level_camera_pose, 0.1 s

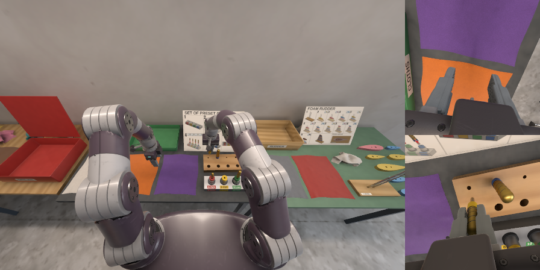R 47 691 501, 0 100 1, 100 0 0, 15. L -258 670 409, 1 100 0, -1 0 -100, 52. Base. Head 0 48. Camera 838, 0 74 67, 100 0 0
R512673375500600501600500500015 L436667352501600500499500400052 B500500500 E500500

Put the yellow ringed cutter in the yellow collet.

R516669370500600501600500500000
